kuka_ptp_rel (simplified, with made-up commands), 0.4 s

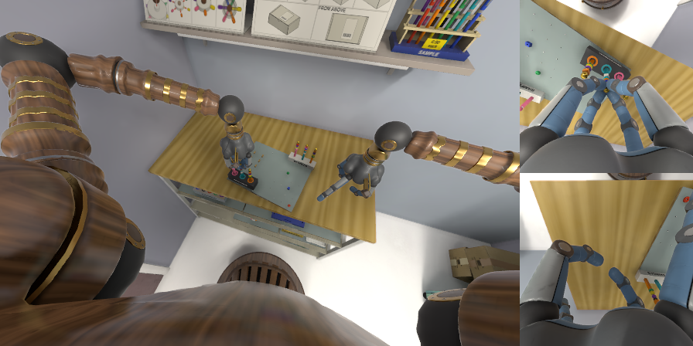R joints 66 88 -102 131 80 -82 29, 508 -276 991, 0 0 -100, 79 61 0, 21, tips 0 -20 163, 146 0 157, 0 20 162, -146 0 158. L joints 50 100 -109 128 87 -69 48, 524 183 999, 0 -1 -100, -87 50 0, 8, tips 0 13 178, 13 0 179, 0 -14 178, -14 0 178. Torso joints 388. Base. Camera 105 13 1619, 53 11 -84, 19 -98 0

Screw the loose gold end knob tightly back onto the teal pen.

R: PTP_REL {A1 0.00, A2 0.07, A3 0.10, A4 0.02, A5 0.12, A6 -0.04, A7 0.00}
R: GRIP(21.0)
L: PTP_REL {A1 -0.56, A2 1.01, A3 -0.64, A4 -0.25, A5 0.83, A6 0.96, A7 -41.17}
L: GRIP(0.0)
SET_torso({t1 -0.9})
